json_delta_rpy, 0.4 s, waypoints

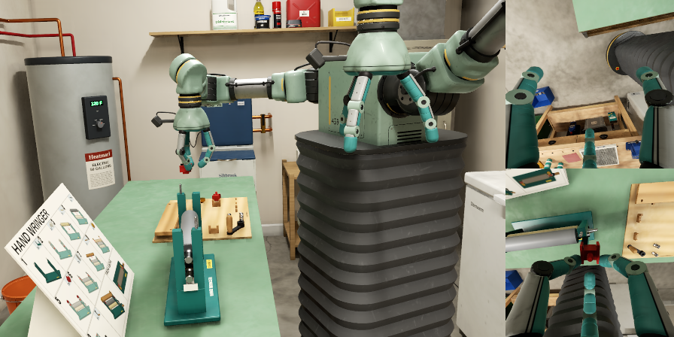R 449 -189 282, 0 0 -100, -79 -61 0, 26, tips 0 -22 147, 20 12 147, -16 9 144. L 317 413 426, 0 0 -100, 0 -100 0, 142, tips 0 82 147, 71 -41 147, -71 -41 147. Base. Camera 747 994 539, -36 -91 -22, -93 37 -3

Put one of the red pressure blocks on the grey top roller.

{"right": {"position": {"x": 1.5, "y": 15.0, "z": -22.4}, "rotation": {"roll": 0.5, "pitch": -0.2, "yaw": 6.6}, "grip": 0.08, "thumb": {"thumb_x": 0.0, "thumb_y": 4.2, "thumb_z": -1.4}, "index": {"index_x": -3.9, "index_y": -5.4, "index_z": -1.9}, "middle": {"middle_x": 0.0, "middle_y": -0.1, "middle_z": 0.0}}, "left": {"position": {"x": 0.0, "y": -0.2, "z": 0.1}, "rotation": {"roll": 0.0, "pitch": -0.1, "yaw": 0.0}}, "base": {"forward": 0.1, "left": 0.1, "turn_left": 0.0}}
